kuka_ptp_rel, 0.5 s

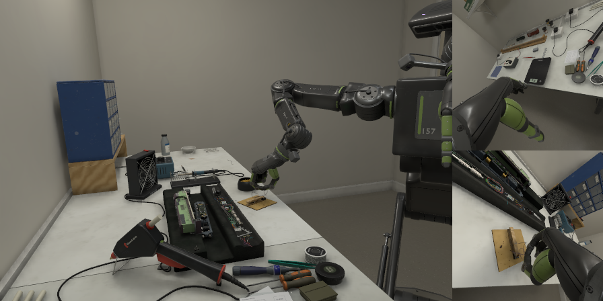R joints 42 101 -68 133 40 -87 107, 276 -510 792, -14 -14 -98, 43 -90 7, 0, tips 18 39 106, 20 50 107, 6 44 65, -10 42 57, -21 41 52. L joints 97 14 -72 93 61 -100 72, 513 -12 1015, 0 0 -100, -100 0 0, 96, tips 15 12 123, 21 -106 124, 4 -106 125, -13 -107 122, -28 -104 102. Torso joints 311. Camera 1221 -48 1167, -82 -52 -22, -53 85 -5

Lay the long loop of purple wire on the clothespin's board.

R: PTP_REL {A1 -0.15, A2 -0.33, A3 -0.11, A4 0.00, A5 -0.26, A6 -0.17, A7 0.30}
R: GRIP(7.9)
R: SET_thumb({thumb_x -0.9, thumb_y -11.5, thumb_z 3.6})
R: SET_index({index_x -2.4, index_y 16.3, index_z 2.7})
R: SET_middle({middle_x 0.0, middle_y -0.5, middle_z 7.3})
R: SET_ring({ring_x 0.3, ring_y -1.7, ring_z 4.4})
R: SET_little({little_x 0.0, little_y -1.7, little_z 7.2})
